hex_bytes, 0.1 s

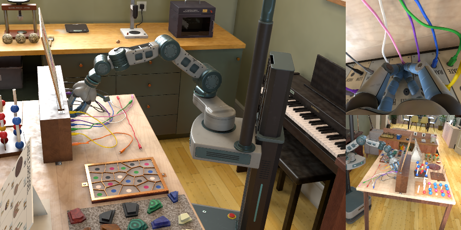R -386 842 1622, -51 86 -3, -56 -36 -75, 0, tips 0 -9 159, 13 0 159, 0 7 158, -10 0 160. Base. Camera 925, 3 45 89, 100 -7 0

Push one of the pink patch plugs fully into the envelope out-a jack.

7FD80D80575B75E800FFF8008137ED7E78007E78007E67E68208007E6800800800
